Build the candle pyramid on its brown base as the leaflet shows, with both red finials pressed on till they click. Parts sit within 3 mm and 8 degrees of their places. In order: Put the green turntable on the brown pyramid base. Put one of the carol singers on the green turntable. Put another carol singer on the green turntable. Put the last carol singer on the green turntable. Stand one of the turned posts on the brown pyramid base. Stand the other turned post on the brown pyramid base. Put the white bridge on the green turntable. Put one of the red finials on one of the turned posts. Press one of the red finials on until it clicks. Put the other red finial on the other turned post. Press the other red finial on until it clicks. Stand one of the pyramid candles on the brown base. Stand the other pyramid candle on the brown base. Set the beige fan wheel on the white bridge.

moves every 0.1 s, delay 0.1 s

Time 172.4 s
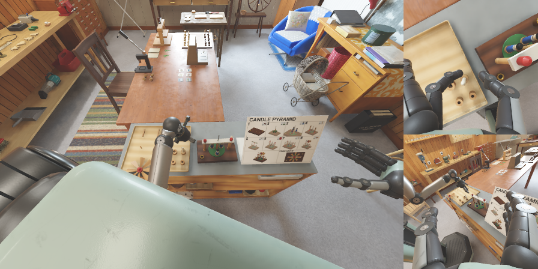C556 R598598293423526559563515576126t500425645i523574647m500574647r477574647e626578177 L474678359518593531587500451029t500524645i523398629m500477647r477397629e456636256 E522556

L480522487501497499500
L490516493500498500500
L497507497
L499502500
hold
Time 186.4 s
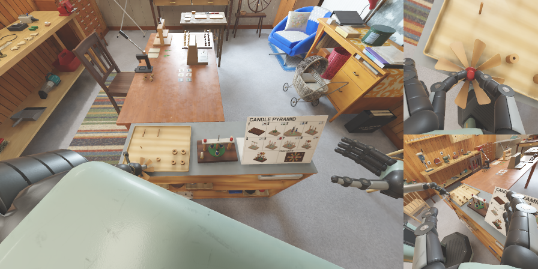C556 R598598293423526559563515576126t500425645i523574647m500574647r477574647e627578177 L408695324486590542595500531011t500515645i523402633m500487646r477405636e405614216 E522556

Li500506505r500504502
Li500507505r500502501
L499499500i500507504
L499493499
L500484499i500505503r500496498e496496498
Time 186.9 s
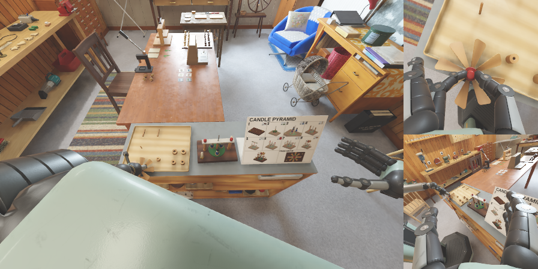C556 R598598293423526559563515576126t500425645i523574647m500574647r477574647e627578177 L408694324486590542595500531010t500515645i523412640m500487646r477415643e405614216 E522556

L503474500500501500500i500507504
L509468502500503500500
L523471505500505500500
L536477508500508500500
L544481511500509500500i500502501r500501501e500510515
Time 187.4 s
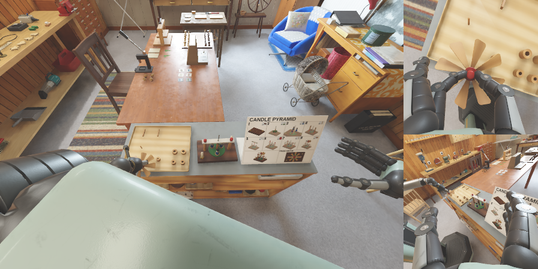C556 R598598293423526559563514576126t500425645i523574647m500574647r477574647e627578177 L416680325488589543597500526010t500515645i523419644m500487646r477411640e405613215 E522556

L547483512500510500500e498511519
L548483512500511500500
L548483511500510500500i500501500r500500499
L548484511500510500500
L548483511500511500500
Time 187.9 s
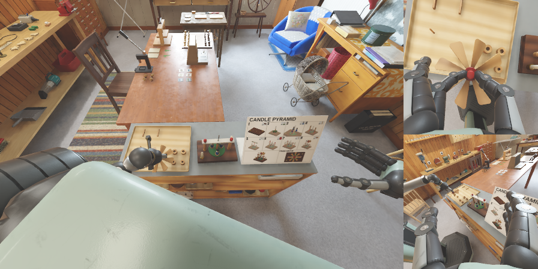C556 R598598293423526559563515576126t500425645i523574647m500574647r477574647e626578177 L442671332496590544600501507010t500515645i523421645m500487646r477414642e405620225 E522556

L548483511501511500500i500502500
L548483511501510500500
L547484512500510500500
L548484511500510499500
L548483511500510499500
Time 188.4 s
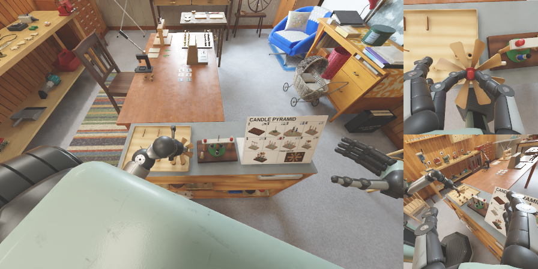C556 R598598293423526559563515576126t500425645i523574647m500574647r477574647e627578177 L469662339505589545599501487010t500515645i523423645m500487646r477416643e414630242 E522556

L547482511500510500500e542514526
L548482511500511500500e542511527
L547483511500511499500e539507528
L546484511500510499500e539504527
L546483512501510499500e539501528
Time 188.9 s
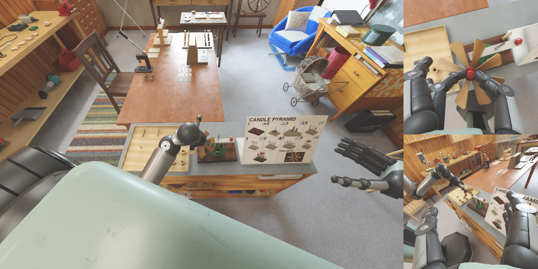C556 R598598293423526559563515576126t500425645i523574647m500574647r477574647e626578177 L496653345514589543595501468010t500515645i523423645m500487646r477416643e434636258 E522556

L545485511501510500500e536499528
L540490509500509500500
L524502506500505499500
L508512502500502499500
L499511500
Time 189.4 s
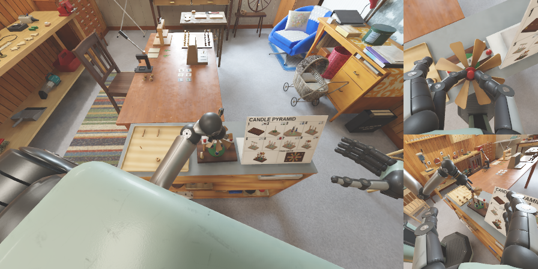C556 R598598293423526559563515576126t500425645i523574647m500574647r477574647e625578176 L516650350520589541589501455010t500515645i523423645m500487646r477416643e449636270 E522556

L498505499
hold
hold
L499500500
hold
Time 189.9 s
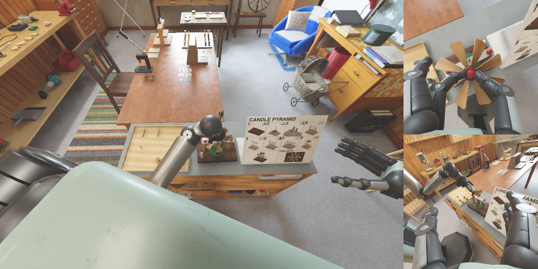C556 R598598293423526559563515576126t500425645i523574647m500574647r477574647e626578177 L516652350520589541589501454010t500515645i523423645m500487646r477416643e447636271 E522556

hold
L498499499
hold
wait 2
L498499499
hold
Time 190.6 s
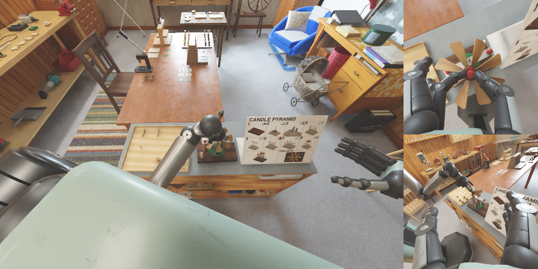C556 R598598293423526559563515576126t500425645i523574647m500574647r477574647e626578177 L516652350520589541589501455010t500515645i523423645m500487646r477416643e446636271 E522556

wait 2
L499499500
L500499502
L500500504
L501500504
L501500504501500501500
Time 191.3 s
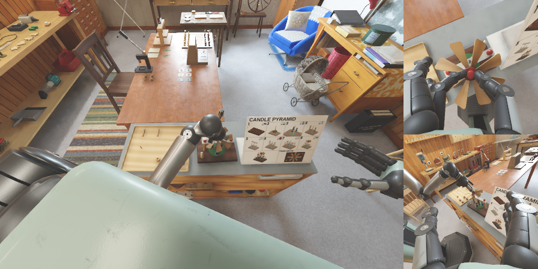C556 R598598293423526559563515576126t500425645i523574647m500574647r477574647e626578177 L516652351520589541589500455010t500515645i523423645m500487646r477416643e447636271 E522556

L501500505
L500500505
L500500504
L500500504
L501500505
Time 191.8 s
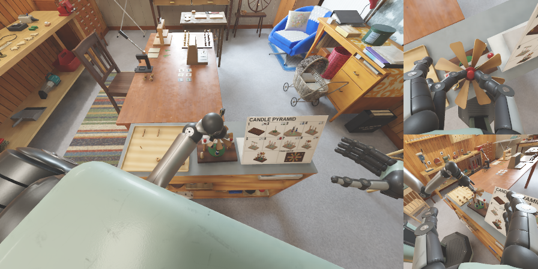C556 R598598293423526559563515576126t500425645i523574647m500574647r477574647e626578177 L517653354519589541589502455010t500515645i523423645m500487646r477416643e447635275 E522556

L501500505
L501500505
L500500504501500500500
L500501503
L500502502
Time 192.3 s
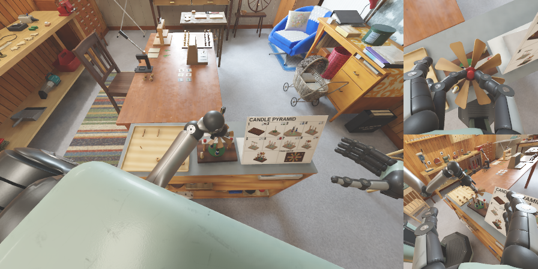C556 R598598293423526559563515576126t500425645i523574647m500574647r477574647e626578177 L518653357519589542589502455010t500515645i523423645m500487646r477416643e447635277 E522556

L499502501
L499502500
L499503500
L498504500
L498504500
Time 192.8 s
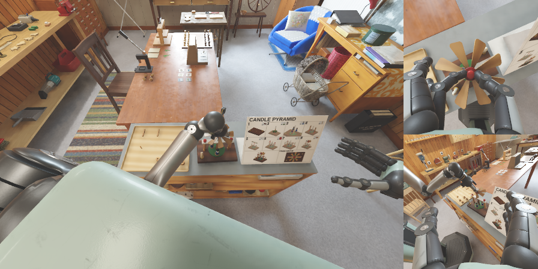C556 R598598293423526559563515576126t500425645i523574647m500574647r477574647e626578177 L519655357519589542589502455010t500515645i523423645m500487646r477416643e446634279 E522556

L499505499
L499505499
L499504499
L498504499
L498503500
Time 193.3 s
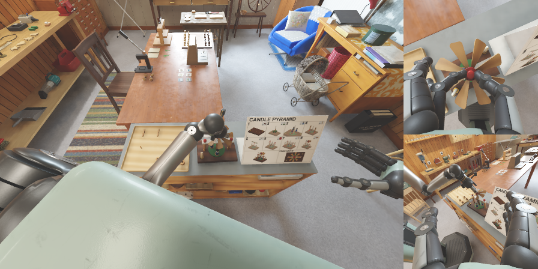C556 R598598293423526559563515576126t500425645i523574647m500574647r477574647e626578177 L519658357519589542589502455010t500515645i523423645m500487646r477416643e444634280 E522556

hold
hold
L499499499
hold
L499500500
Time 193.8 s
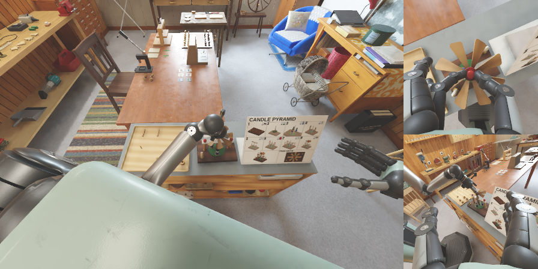C556 R598598293423526559563515576126t500425645i523574647m500574647r477574647e626578177 L519658358519589542589502455010t500515645i523423645m500487646r477416643e443634280 E522556

hold
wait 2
Lt500495498m500507497r500497499
Lt500501500m500501500r500499500
Lm500499500
Lt500501500r500502501
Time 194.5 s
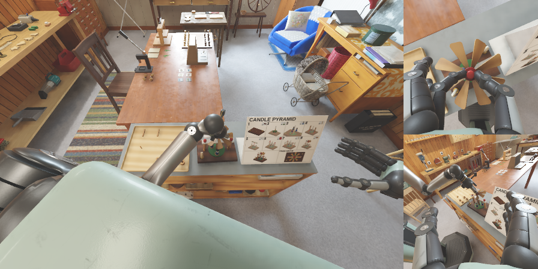C556 R598598293423526559563515576126t500425645i523574647m500574647r477574647e626578177 L519658358519589542589502455011t500515645i523423645m500486646r477415643e443634280 E522556

Lt500501500m500499500r500501500
Lt500501500i500498499r500501500
L499499499t500505500i500494497m500495500r500495497
Lt500506500i500485492r500488492
Lt500505500i500485492r500487491
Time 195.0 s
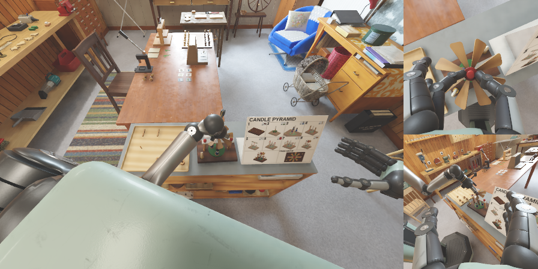C556 R598598293423526559563515576126t500425645i523574647m500574647r477574647e626578177 L519658357519589542589502455018t500519645i523420643m500482647r477414642e443634280 E522556

Li500484490r500488492
Lt500501500i500491494r500491493
Li500492494r500493495
L498493500i500494496
L498483500r500498498
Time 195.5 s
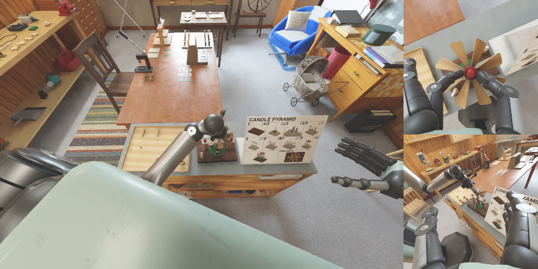C556 R598598293423526559563515576126t500425645i523574647m500574647r477574647e626578177 L519658357519589542589502455025t500522645i523401632m500480647r477398630e443634280 E522556

L489478499502499499500t500503500m500497500
L474479498506498497500t500507500m500493500r500498498
L459483498509497496500t500510500i500498498m500490500r500497497
L451487499510496495500t500512500m500488500
L448490499511496494500t500512500m500488500
